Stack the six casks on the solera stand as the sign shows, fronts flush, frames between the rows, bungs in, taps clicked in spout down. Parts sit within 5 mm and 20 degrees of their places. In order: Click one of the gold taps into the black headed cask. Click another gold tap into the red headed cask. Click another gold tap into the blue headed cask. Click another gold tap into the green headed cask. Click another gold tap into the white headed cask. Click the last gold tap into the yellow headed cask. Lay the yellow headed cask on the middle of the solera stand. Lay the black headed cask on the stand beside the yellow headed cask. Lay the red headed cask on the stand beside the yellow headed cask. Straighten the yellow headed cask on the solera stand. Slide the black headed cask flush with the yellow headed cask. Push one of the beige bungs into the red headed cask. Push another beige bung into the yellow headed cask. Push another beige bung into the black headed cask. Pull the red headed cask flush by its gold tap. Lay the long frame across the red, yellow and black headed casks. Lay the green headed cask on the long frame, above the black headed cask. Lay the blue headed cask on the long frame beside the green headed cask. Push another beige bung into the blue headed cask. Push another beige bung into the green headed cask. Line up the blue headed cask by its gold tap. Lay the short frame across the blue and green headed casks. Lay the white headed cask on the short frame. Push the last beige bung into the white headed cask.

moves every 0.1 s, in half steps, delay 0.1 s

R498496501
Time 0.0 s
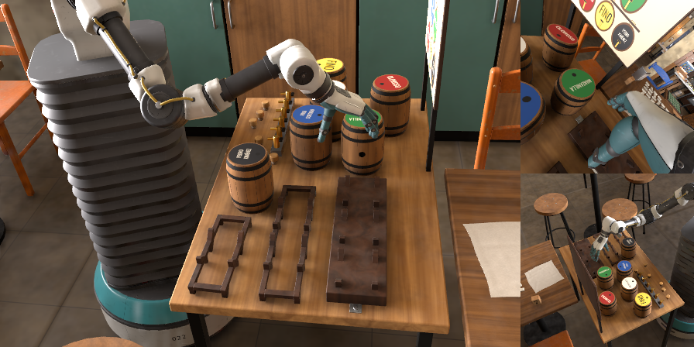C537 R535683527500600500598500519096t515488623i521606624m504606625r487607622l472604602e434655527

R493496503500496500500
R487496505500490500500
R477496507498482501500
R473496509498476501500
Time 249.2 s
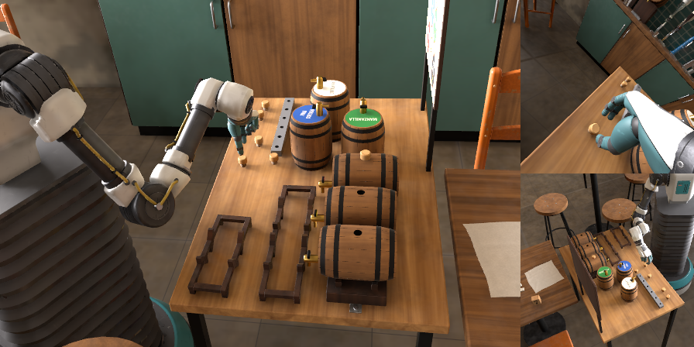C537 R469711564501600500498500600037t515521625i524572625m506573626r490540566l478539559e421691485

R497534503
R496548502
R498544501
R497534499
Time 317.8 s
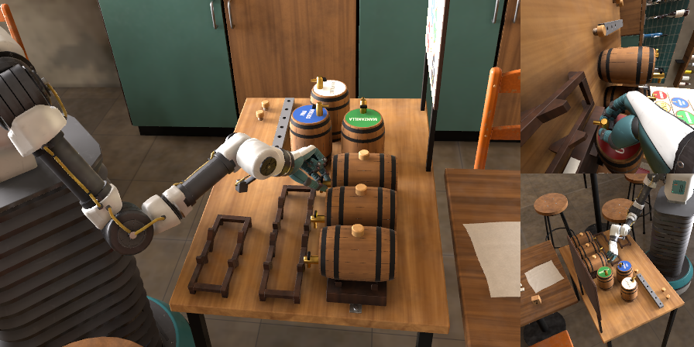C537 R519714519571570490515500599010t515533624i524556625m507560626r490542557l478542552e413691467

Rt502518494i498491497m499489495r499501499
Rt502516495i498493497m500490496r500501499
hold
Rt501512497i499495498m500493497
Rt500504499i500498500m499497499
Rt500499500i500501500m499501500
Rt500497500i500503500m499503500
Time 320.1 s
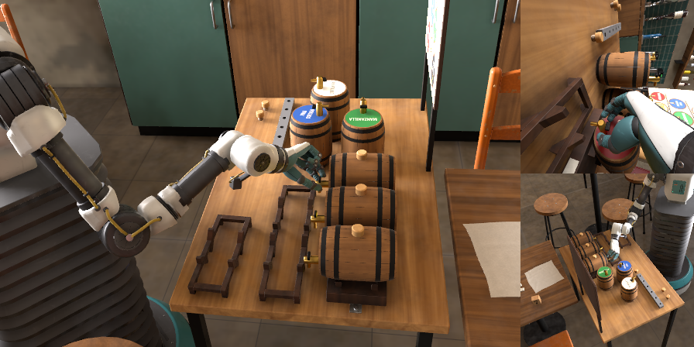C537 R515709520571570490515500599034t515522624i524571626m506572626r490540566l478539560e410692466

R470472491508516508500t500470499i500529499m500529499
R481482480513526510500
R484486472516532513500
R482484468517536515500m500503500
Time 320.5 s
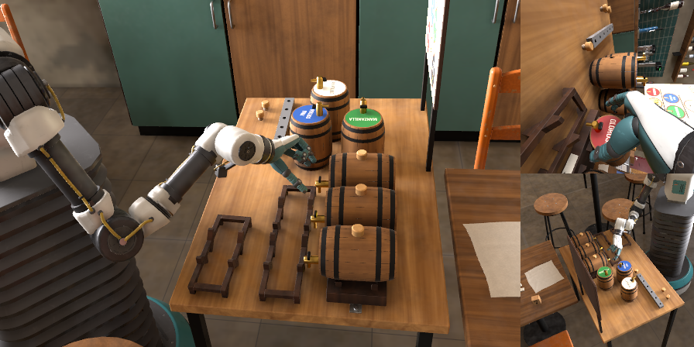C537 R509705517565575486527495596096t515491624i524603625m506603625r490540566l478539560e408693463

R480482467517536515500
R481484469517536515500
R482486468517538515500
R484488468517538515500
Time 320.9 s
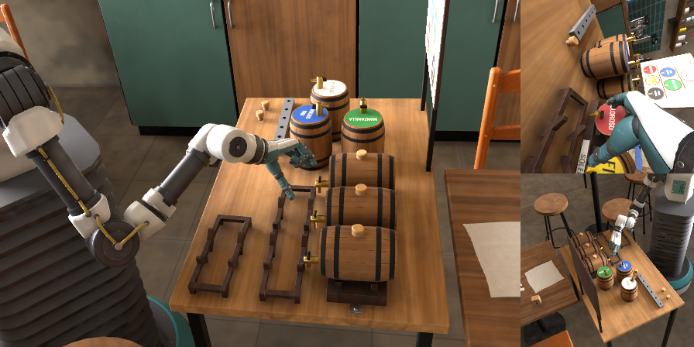C537 R505702511553583481550488586096t515489624i524604625m506605625r490540566l478539560e407693460

R484490466516538513500
R484490468518538512500
R484490468518538512500
R486490467518538512500
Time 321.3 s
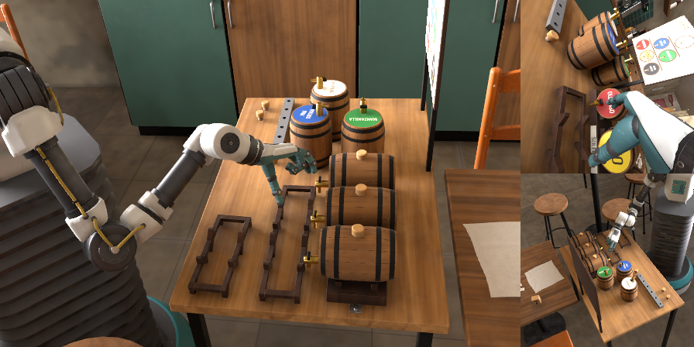C537 R502701504540589479571484569096t515489624i524604625m506605625r490540566l478539560e406691455

R484490468516538513500
R484492468516538513500
R485492469516538513500
R487494469518538512500
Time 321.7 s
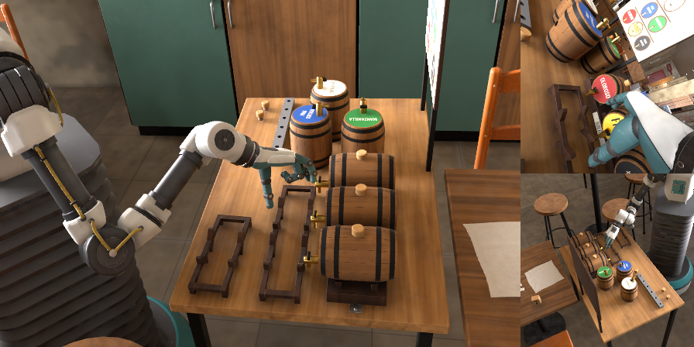C537 R500700498529594481585484550096t515489624i524604625m506605625r490540566l478539560e407690452

R487494469517538510500
R487496469515538511500
R490498470515538511500
R492502471515538511500
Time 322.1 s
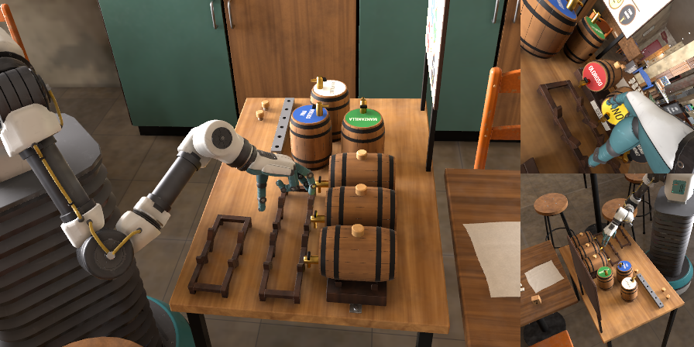C537 R497700491516598487597487522096t515489624i524604625m506605625r490540566l478539560e409687445

R495508472516538513500
R499512472516538513500
R507514475515536511500
R511518480513530510500
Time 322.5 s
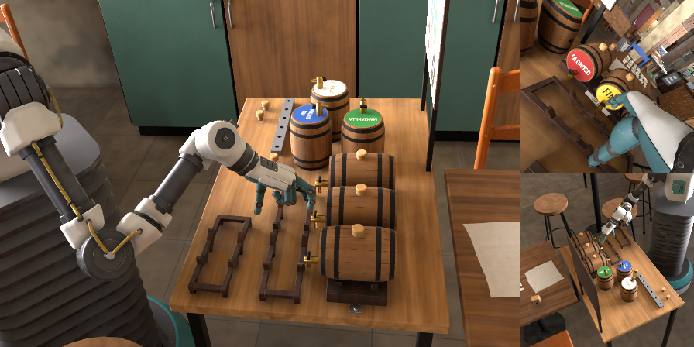C537 R496702486505600495600495496096t515489624i524604625m506605625r490540566l478539560e411683441

R510530487508520508500
R504538494504510505500
R500530500
R498512501
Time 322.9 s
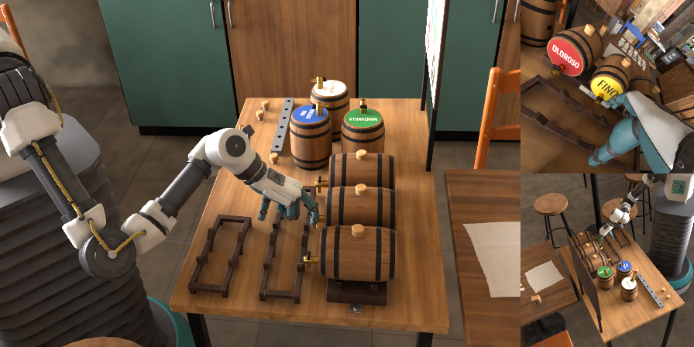C537 R498708484500600500599500483096t515489624i524604625m506605625r490540566l478539560e411684442

hold
hold
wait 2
R501498502
hold
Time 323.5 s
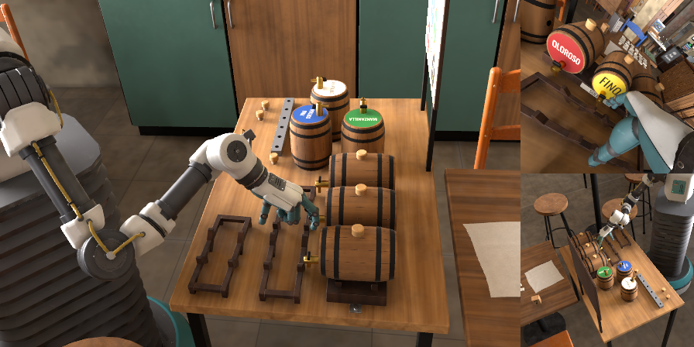C537 R498710484500600500599500483096t515489624i524604625m506605625r490540566l478539560e410684442

hold
R499496503
hold
hold
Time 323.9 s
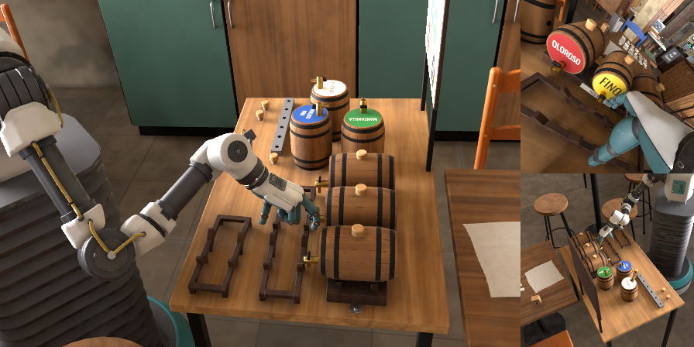C537 R498710484500600500599500483096t515489624i524604625m506605625r490540566l478539560e410685443

R498516501
R497534499
R497548499
R498544501
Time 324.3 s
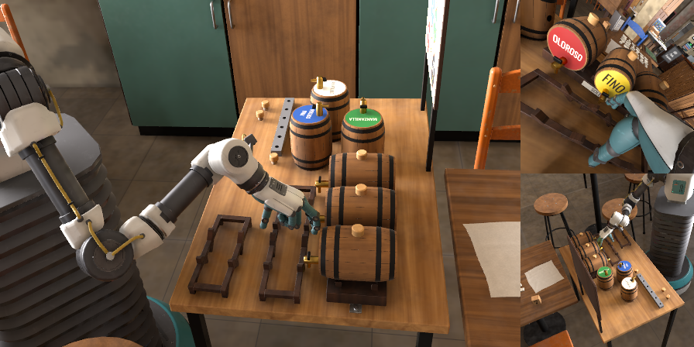C537 R498714484500600500599500483096t515489624i524604625m506605625r490540566l478539560e409686443

R499534503
R498520501
R498508501
hold
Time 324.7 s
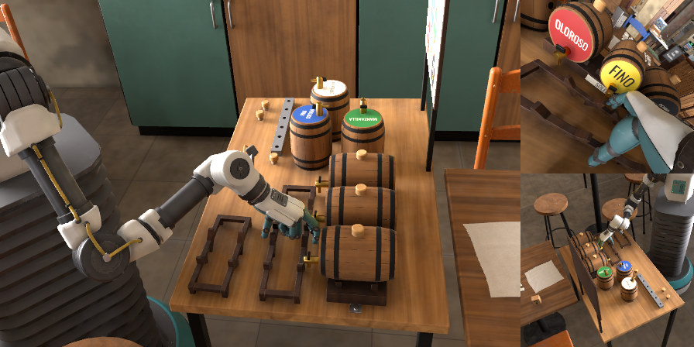C537 R498721484500600500599500483096t515489624i524604625m506605625r490540566l478539560e406688446

hold
Rt500507501i500494501m500495500
Ri500493501
Rt500506500m500495500
Rt500504500i500496500m500495500
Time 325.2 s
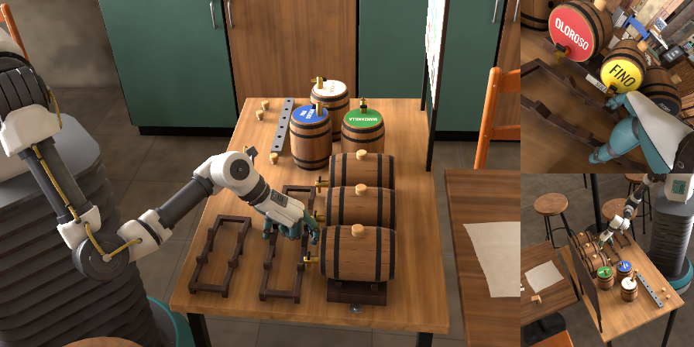C537 R498721484500600500599500483090t515495625i524599626m506601625r490540566l478539560e406688446

Rt500504500i500497500m500495500
Rt500505500i500497499m500495500
Rt500501500i500501500m500495500
Rm500499500
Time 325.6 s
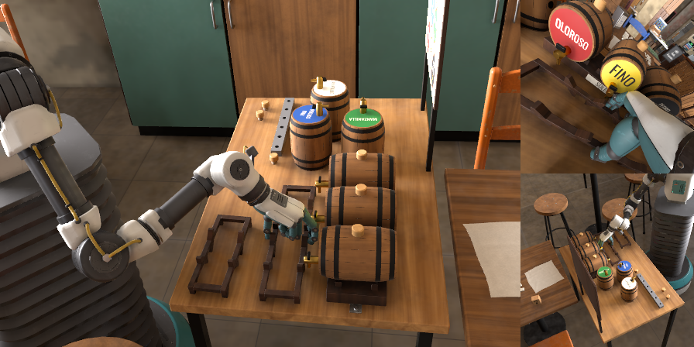C537 R498721484500600500599500483082t515499624i524595625m506595625r490540566l478539560e406688446

Rt500512501i499494501m500495500r500500499l501501499
Rt501524501i499488501m500490500r500500497l501500497
Rt501533499i499484501m500485499
Rm500485499r500500497l501500497
Rr500500497l501500497
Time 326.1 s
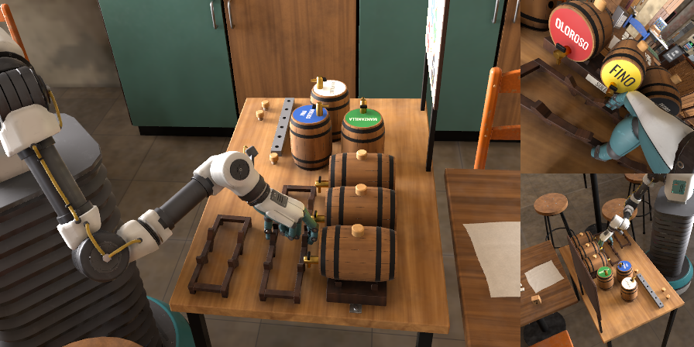C537 R498721484500600500599500483078t515501625i524594626m506594625r490540563l479539557e406688446

hold
Rm500485499r500500497l500500498
Rr500500497l500500498
R492486501
R478464505t502530498r500501498l500501498
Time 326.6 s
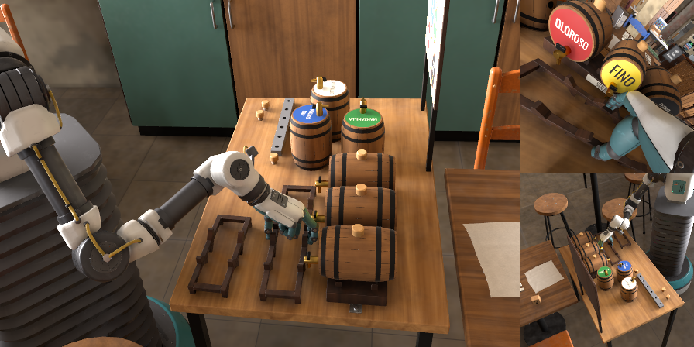C537 R498721484500600500599500483078t515501625i524594626m506594625r490540559l479539554e406688446

R468438507499500498500
R467418509
R480404510r499501499l500501499
R503392512497498499500
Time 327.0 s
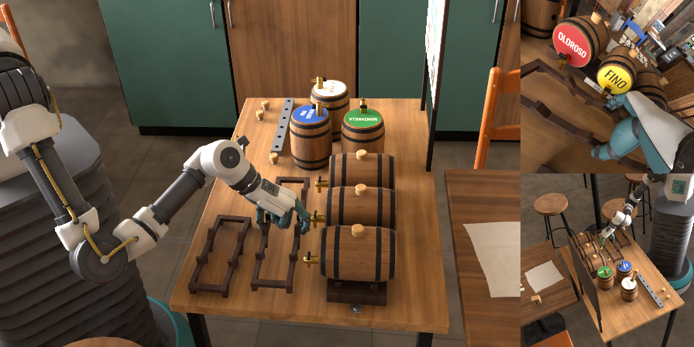C537 R493710485501600500599499483078t515501625i524594626m506594625r490541558l479540552e408685441

R529386512
R548388510499498498500r500501499l500501499
R565398505499500498500
R578410500
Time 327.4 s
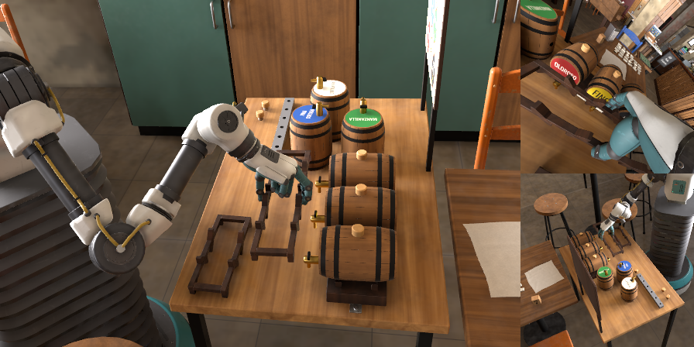C537 R497691486502600499599498484078t515501625i524594626m506594625r490542557l478541551e418681443

R592422496
R603438492
R608456489502500499500
R612470488502502499500
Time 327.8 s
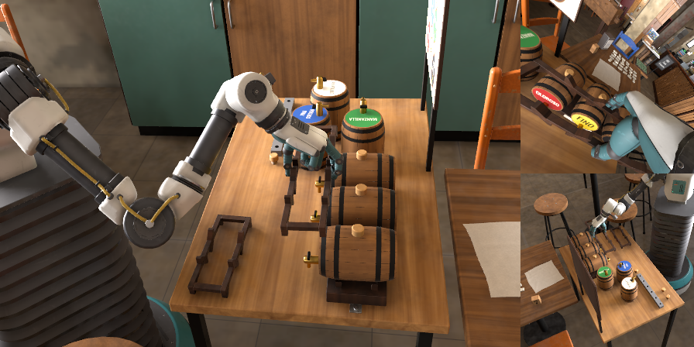C537 R514677486502600499599498484078t515501625i524594626m506594625r490542556l478542551e433674454

R599486487500502500500
R578500489500502500500
R551518492500500500500
R523534497
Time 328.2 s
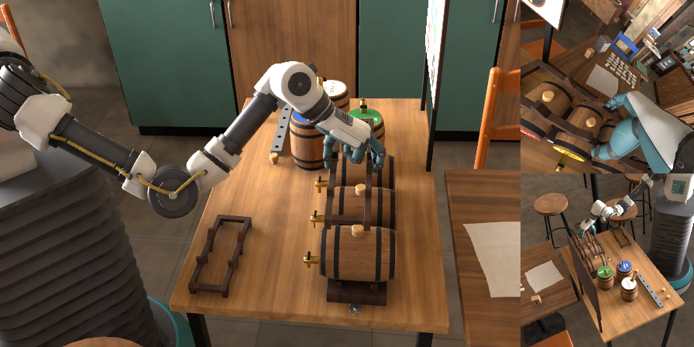C537 R535674483500600500599500483078t515501625i524594626m506594625r490542556l478542551e444665467

R504536498
R497522499
hold
hold
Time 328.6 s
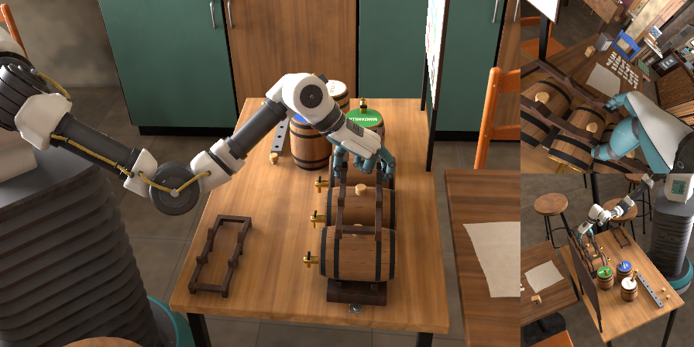C537 R537680483500600500599500483078t515501625i524594626m506594625r490542556l478542551e443667467

hold
R496496502
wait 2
R494494500
hold
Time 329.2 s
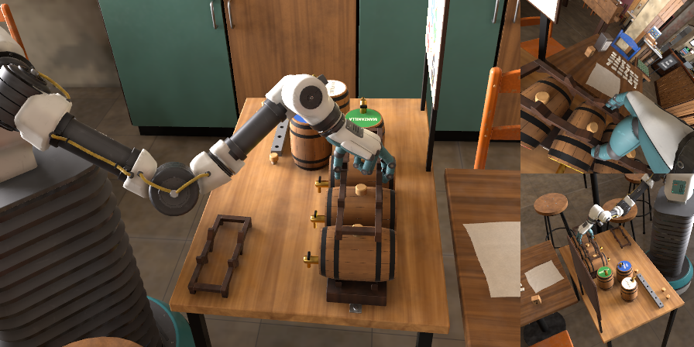C537 R537680483500600500599500483078t515501625i524594626m506594625r490542556l478542551e443667467

hold
hold
R500514500503500501500
R499530498505500502500
R499544498
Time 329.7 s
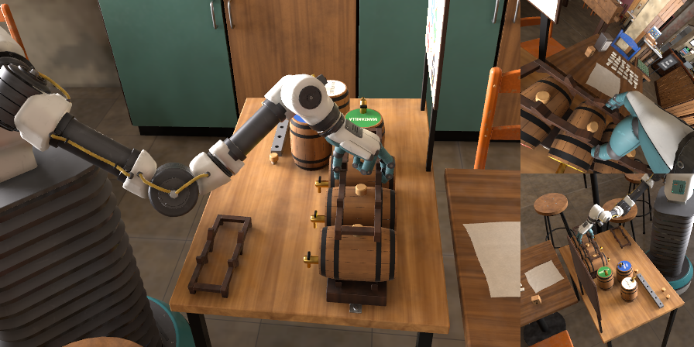C537 R537681483500600500599500483078t515501625i524594626m506594625r490542556l478542551e443667467

R497540499503500501500
R496530502
R496516502
hold
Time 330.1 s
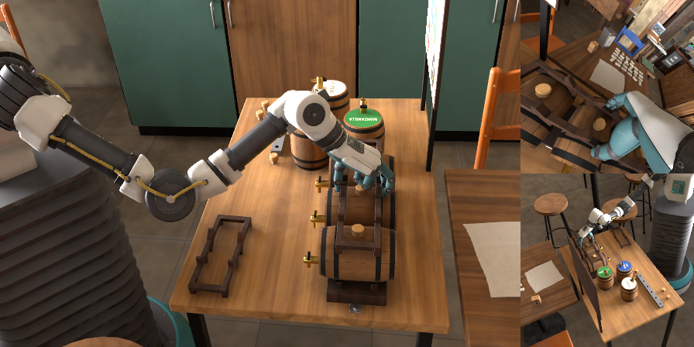C537 R537690483499600502599501483078t515501625i524594626m506594625r490542556l478542551e440670466

hold
hold
R498498501t500515501i500492501m500492500
Rt499500500i500499500m500499500
Rt500498500i500502500m500502500
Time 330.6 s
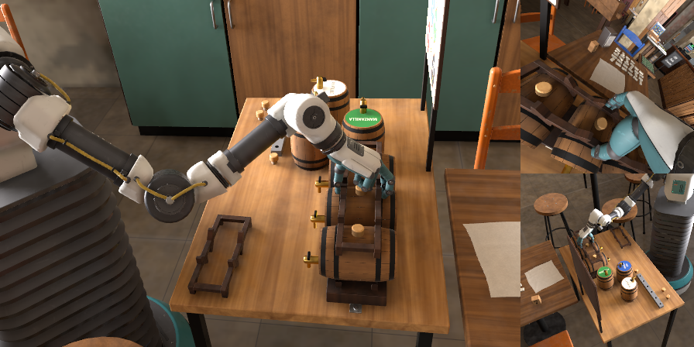C537 R537690483499600502599501483080t515500625i524595626m506595625r490542556l478542551e440670466

Rt500497500i500505500m500505500
Rt501490499i500510499m500511500r500499502l500499501
Rt501489498m500512500r500497503l501497503
R496496500t500492499m500507500r500499506l501498505
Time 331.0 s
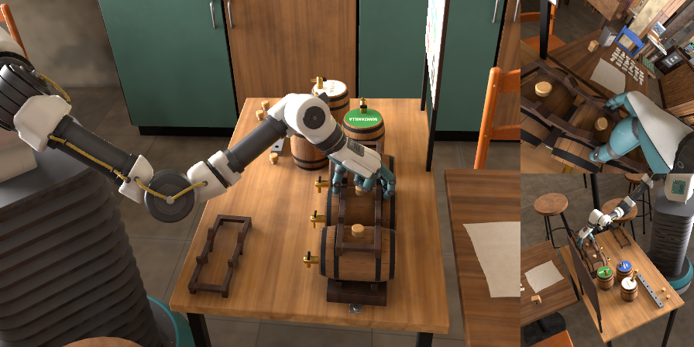C537 R537690483499600502599501483096t515491624i524604625m506605625r490541558l478540552e440670466

Rm500501500r500499504
Rr500500503l500500502
Rr500500502l500501503
R498496501r500500502
Rr500500502
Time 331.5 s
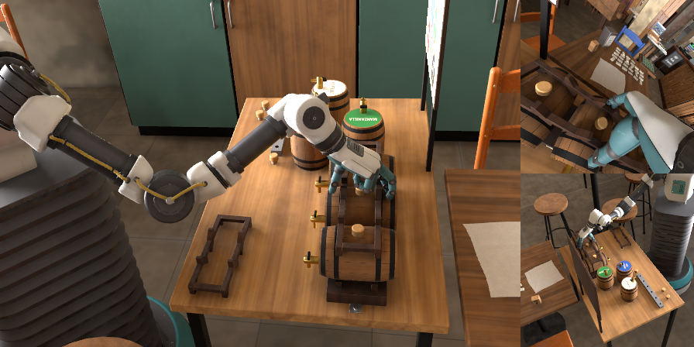C537 R537690483499600502599501483096t515488623i524605625m506606625r490540562l478539556e440670465

Rr500500502l500500501
Rr500500502
Rl500499501
hold
hold
Rl501500501
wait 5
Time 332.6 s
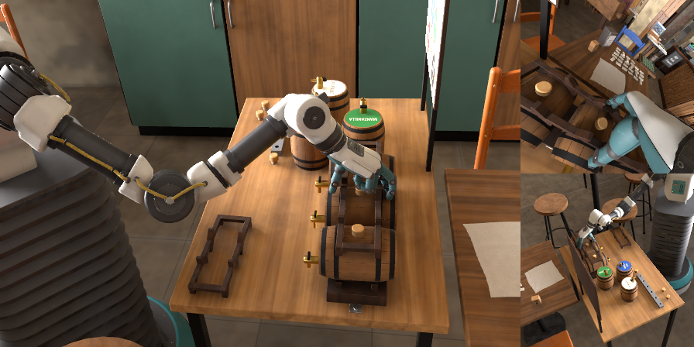C537 R537690483499600502599501483096t515488623i524605625m506606625r490540566l479539560e440670466

hold
R496476502
R496458502
R498444501
R497448503500498500500
R499462518502494499500
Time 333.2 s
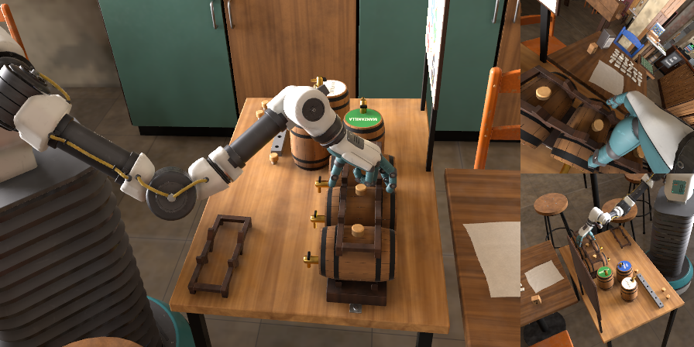C537 R537684483499600502599501483096t515488623i524605625m506606625r490540566l479539560e443667466

R501478534504490498500
R501490545504488498500
R501492545504488498500
R499492529502492499500
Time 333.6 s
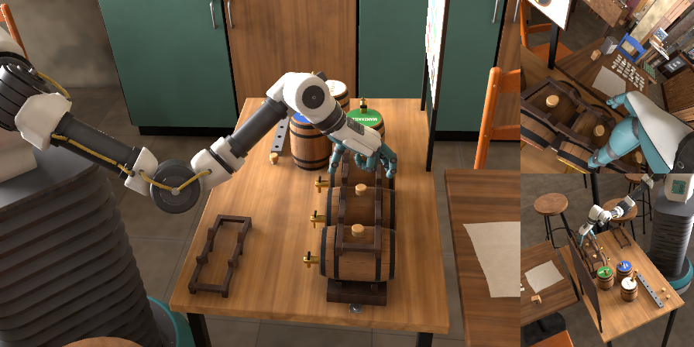C537 R538680488499600504599501489096t515488623i524605625m506606625r490540566l479539560e444667469

hold
hold
hold
hold
